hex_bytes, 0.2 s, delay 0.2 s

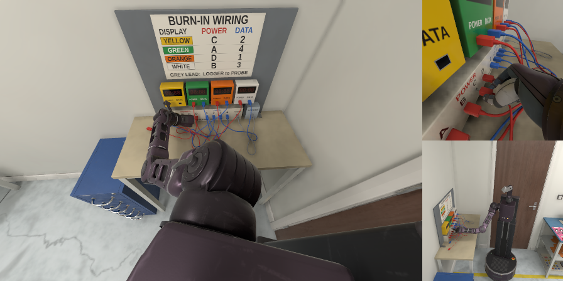R -123 563 584, -2 79 62, 100 0 3, 5, tips 15 27 104, 13 50 105, 6 38 52, -8 36 47, -19 35 43. Base. Head -78 52. Camera 609, 0 79 61, 100 0 0

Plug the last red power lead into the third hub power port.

804801801800800800FFF7F581F7FA8087E47FB800800800800800800800800800800800800800800
